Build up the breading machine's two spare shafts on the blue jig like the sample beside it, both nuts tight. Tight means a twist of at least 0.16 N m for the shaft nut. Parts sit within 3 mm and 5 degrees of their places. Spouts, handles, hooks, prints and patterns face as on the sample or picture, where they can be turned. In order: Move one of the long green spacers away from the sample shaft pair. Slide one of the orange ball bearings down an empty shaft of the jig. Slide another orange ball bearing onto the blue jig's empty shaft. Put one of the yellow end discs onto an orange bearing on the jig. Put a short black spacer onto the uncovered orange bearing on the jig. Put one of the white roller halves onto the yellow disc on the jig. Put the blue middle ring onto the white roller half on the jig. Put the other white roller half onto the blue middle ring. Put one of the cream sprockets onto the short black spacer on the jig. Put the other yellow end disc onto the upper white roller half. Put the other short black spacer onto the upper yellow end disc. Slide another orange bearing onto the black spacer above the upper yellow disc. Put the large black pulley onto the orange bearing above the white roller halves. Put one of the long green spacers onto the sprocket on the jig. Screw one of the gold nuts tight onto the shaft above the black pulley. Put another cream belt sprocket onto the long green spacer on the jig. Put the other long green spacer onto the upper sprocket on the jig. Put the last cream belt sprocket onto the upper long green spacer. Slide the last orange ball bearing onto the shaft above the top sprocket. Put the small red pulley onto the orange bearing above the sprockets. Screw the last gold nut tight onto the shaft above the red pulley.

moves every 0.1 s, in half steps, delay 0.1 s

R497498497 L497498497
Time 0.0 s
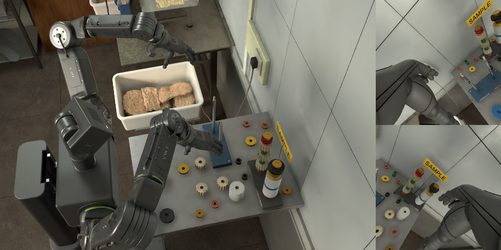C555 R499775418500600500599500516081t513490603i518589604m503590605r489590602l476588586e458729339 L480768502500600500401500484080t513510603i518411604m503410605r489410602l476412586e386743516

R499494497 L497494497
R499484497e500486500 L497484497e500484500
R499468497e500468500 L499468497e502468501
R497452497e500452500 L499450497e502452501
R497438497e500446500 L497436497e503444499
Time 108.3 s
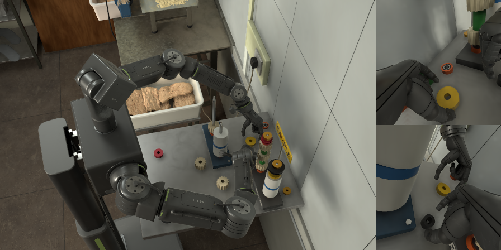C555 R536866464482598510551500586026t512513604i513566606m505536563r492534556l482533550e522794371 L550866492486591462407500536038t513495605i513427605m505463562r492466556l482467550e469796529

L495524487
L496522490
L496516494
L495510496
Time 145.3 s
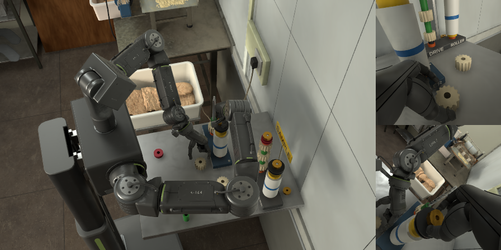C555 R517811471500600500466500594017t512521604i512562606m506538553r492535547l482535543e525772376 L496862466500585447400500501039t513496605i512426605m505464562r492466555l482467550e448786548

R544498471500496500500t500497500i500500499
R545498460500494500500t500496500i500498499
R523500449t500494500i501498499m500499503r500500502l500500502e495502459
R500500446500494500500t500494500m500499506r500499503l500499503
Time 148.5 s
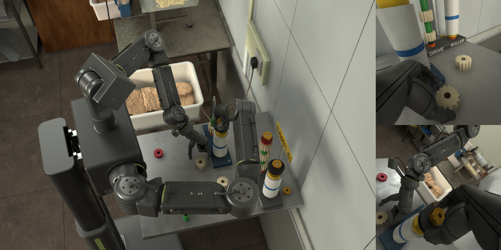C555 R517812470500600500451500587028t513512604i513569605m506536562r492534556l482533550e525774377 L496862466500585447400500501039t513496605i512426605m505464562r492466555l482467550e448786548

R544498492e501498503
R543500474i500494500
R525500454
R503500445i501493500
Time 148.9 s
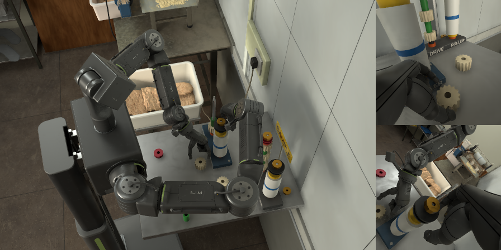C555 R524812468500600500451500587029t513512604i512570605m506536562r492534556l482533550e525774375 L496862466500585447400500501039t513496605i512426605m505464562r492466555l482467550e448786548

R476498449i501492500
R454498464i502494500
R445500492i502499500
R450500521i501502500
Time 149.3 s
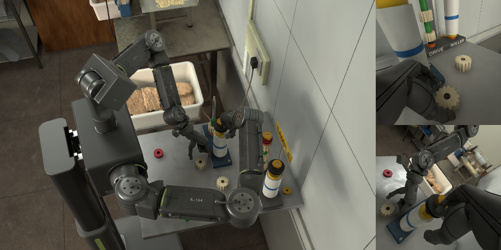C555 R519812461500600501451500587025t513512604i513562605m506536562r492534556l482533550e524774369 L496862465500585447400500501039t513496605i512426605m505464562r492466555l482467550e448786548

R472500542i500504500
R493500549i499504500
R504500538i498507500
R507500525i498508500
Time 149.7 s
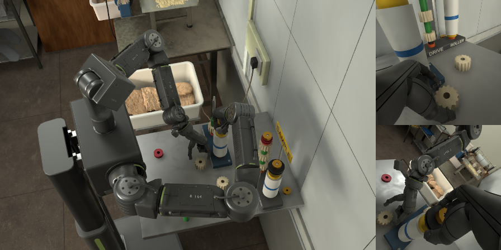C555 R516812468500600500450500587027t513512604i514567605m506536562r492534556l482533550e525774375 L496862465500585447400500501039t513496605i512426605m505464562r492466555l482467550e448786548

Ri497504500
Ri498501500
Ri499499500
Ri501497500
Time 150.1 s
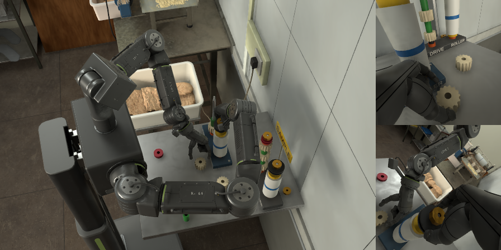C555 R517812469500600500451500587028t513512604i511569605m506536562r492534556l482533550e525774377 L496862466500585447400500501039t513496605i512426605m505464562r492466555l482467550e448786548

hold
R501500498
R516500502i501497500e501496507
R533500505
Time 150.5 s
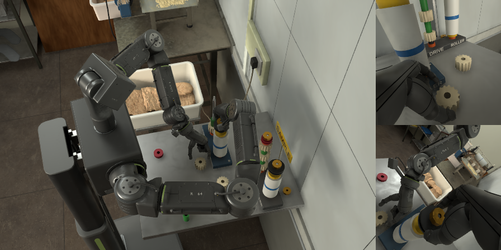C555 R517812469500600500451500587028t513512604i513569605m506536562r492534556l482533550e525774377 L496862466500585447400500501039t513496605i512426605m505464562r492466555l482467550e448786548

R543498496i500496500
R542498481
R530498463i500494500
R514500450i500493500
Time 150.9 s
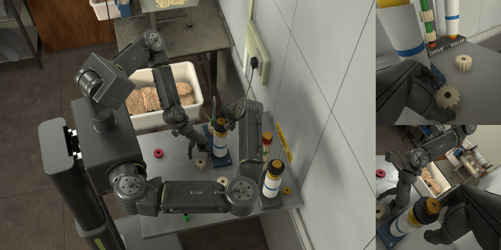C555 R524812468500600500451500587029t513512604i512570605m506536562r492534556l482533550e525775376 L496862466500585447400500501039t513496605i512426605m505464562r492466555l482467550e448786548

R489500448i501492500
R466500456
R451498478i502497500
R448500500
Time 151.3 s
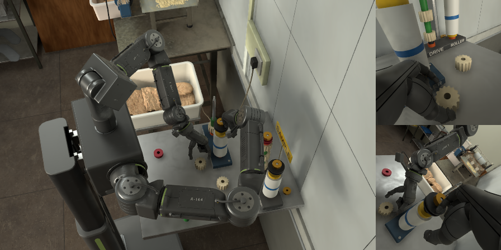C555 R521812461500600501451500587025t513512604i513562605m506536562r492534556l482533550e524775369 L496862465500585447400500501039t513496605i512426605m505464562r492466555l482467550e448786548

R458500524i500504500e504490523
R473500539
R496500546i499505500
R516500545i499507500
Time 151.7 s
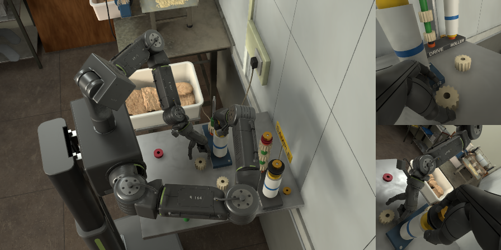C555 R515812466500600500450500587025t513512604i515562605m506536562r492534556l482533550e525774373 L496862465500585447400500501039t513496605i512426605m505464562r492466555l482467550e448786548

R521498543i498507500
R516500535i497503500
R490500509i498500500
R470498483i500498500
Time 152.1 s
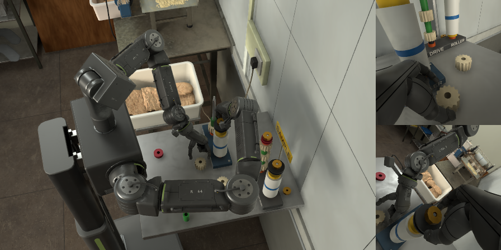C555 R518812472500600500450500587028t513512604i512570605m506536562r492534556l482533550e525774379 L496863466500585447400500501039t513496605i512426605m505464562r492466555l482467550e448786548

R476496475
R502496484i501498500
R537498500
R555500514i500499500
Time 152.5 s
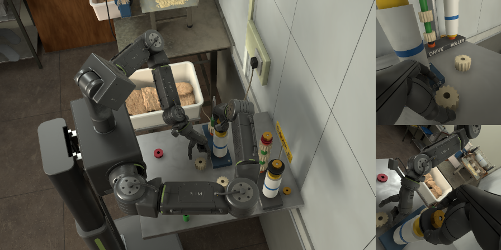C555 R517812469500600500451500587028t513512604i513569605m506536562r492534556l482533550e525774377 L496862465500585447400500501039t513496605i512426605m505464562r492466555l482467550e448786548

R527502518
R486500514i500496500e502494516
R465498507
hold
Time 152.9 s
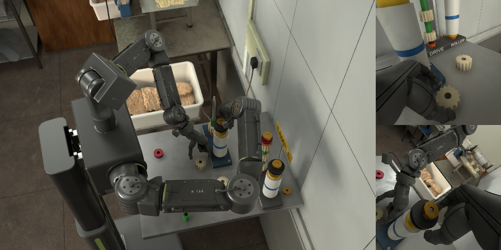C555 R519812472500600500451500587027t513512604i513566605m506536562r492534556l482533550e525774380 L496863466500585447400500501039t513496605i512426605m505464562r492466555l482467550e448786548

Ri500501500
Ri500501500
hold
hold
